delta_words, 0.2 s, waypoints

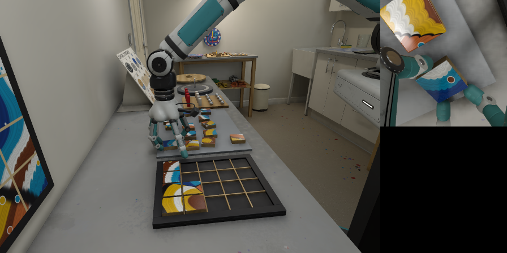R -82 339 632, 0 100 0, -99 0 -17, 51, tips 0 -33 146, 113 -37 129, 20 27 146, -20 27 147, -113 -37 129. Camera 364, -2 41 91, 100 4 0

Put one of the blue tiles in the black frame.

R right 0 close 5t500500500i500500500m499498500r503495500l500500500
